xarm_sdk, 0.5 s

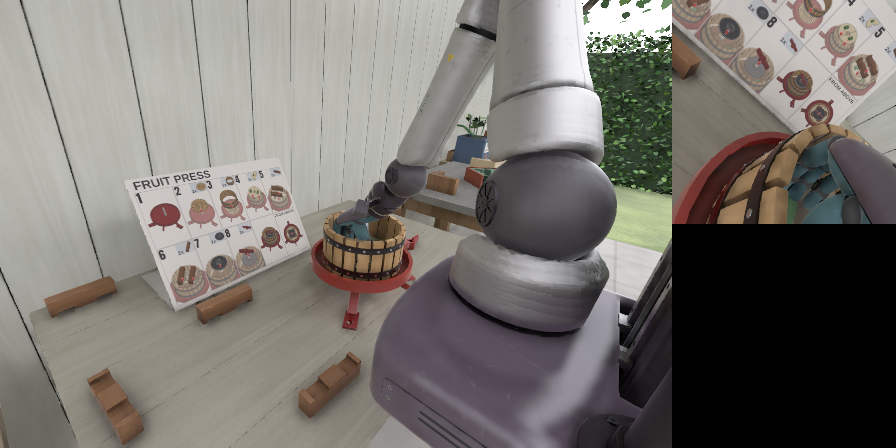R 404 -151 882, 0 -9 -100, 100 1 0, 45, tips 15 17 124, 21 77 126, 4 77 125, -13 77 122, -28 79 109. Base. Camera 30 362 1233, 58 -70 -41, -75 -66 6
arm.set_servo_cartesian([404.4, -150.6, 881.7, 180.0, 5.3, 90.6])
arm.set_gripper_position(399)
arm.move_thumb(14.8, 16.9, 124.0)
arm.move_index(20.9, 77.1, 125.7)
arm.move_middle(4.2, 76.8, 125.4)
arm.move_ring(-12.6, 76.6, 121.8)
arm.move_little(-28.0, 78.9, 109.2)
base.move(0.0, 0.0, 0.0)

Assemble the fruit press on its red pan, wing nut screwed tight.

arm.set_servo_cartesian([403.9, -149.9, 963.6, 180.0, 5.4, 90.6])
arm.set_gripper_position(391)
arm.move_thumb(15.0, 17.3, 124.1)
arm.move_index(21.1, 76.9, 125.7)
arm.move_middle(4.2, 76.5, 125.4)
arm.move_ring(-12.5, 76.0, 121.7)
arm.move_little(-27.9, 79.1, 109.2)
base.move(0.1, -0.2, 0.0)
